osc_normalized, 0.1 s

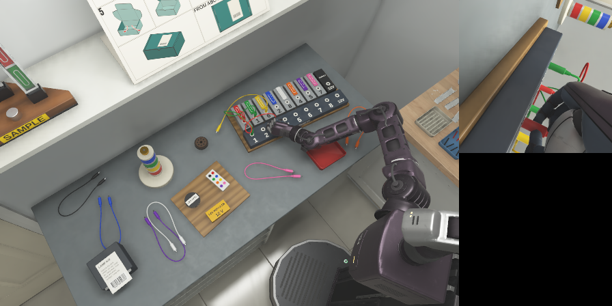R 516 -428 60, 56 -74 -38, 81 59 3, 0, tips 12 32 89, 15 49 92, 5 37 53, -8 36 47, -18 35 43. Base. Camera 369 282 1261, 19 -38 -91, -91 -42 -2

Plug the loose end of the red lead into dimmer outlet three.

[0.002, 0.001, 0.012, 0.000, 0.000, 0.000, 1.00, -0.004, -0.030, 0.011, -0.003, 0.035, 0.013, 0.000, 0.000, 0.000, 0.000, 0.000, 0.000, 0.000, 0.000, 0.000, 0.000, 0.000, 0.000]
